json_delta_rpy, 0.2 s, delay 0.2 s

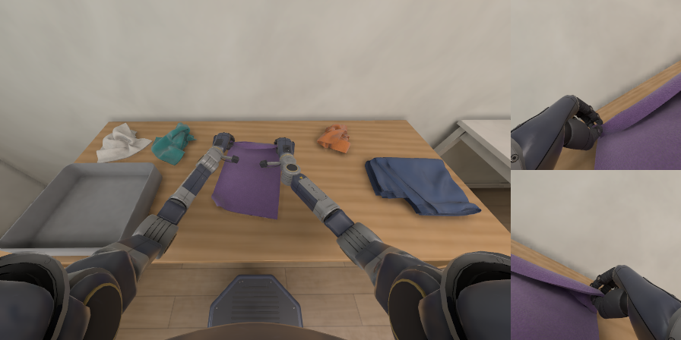R 715 -111 836, 67 9 -74, 74 -11 66, 0, tips 16 51 120, 27 57 126, 4 54 125, -13 50 122, -28 52 110. L 751 120 828, 61 -22 -76, -77 6 -64, 0, tips 17 -47 121, 22 -61 127, 4 -57 126, -13 -49 122, -28 -51 109. Base. Head 0 52. Camera 110 0 1425, 62 0 -79, 0 -100 0

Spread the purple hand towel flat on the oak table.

{"right": {"position": {"x": -0.8, "y": -0.8, "z": 0.7}}}
